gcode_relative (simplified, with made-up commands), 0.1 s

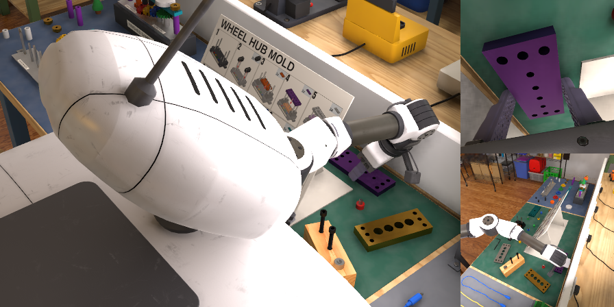R 863 345 900, 0 47 -88, -100 -1 0, 58. Base. Camera -48 -351 1861, 47 61 -64, 79 -61 0

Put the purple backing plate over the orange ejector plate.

G91 G1 X0.0 Y-0.1 Z12.9 A0.0 B0.0 C0.0 S47.7
